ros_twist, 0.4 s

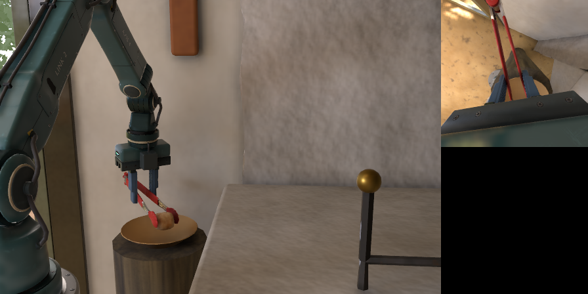R 386 334 868, 1 9 -100, 98 -17 -1, 33. Camera -135 -607 1243, 60 76 -24, 78 -62 -1

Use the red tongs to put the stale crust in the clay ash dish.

twist: {linear: {x: 0.002, y: -0.001, z: -0.040}, angular: {x: -0.03, y: 0.00, z: 0.00}}
gripper: {position: 0.024}
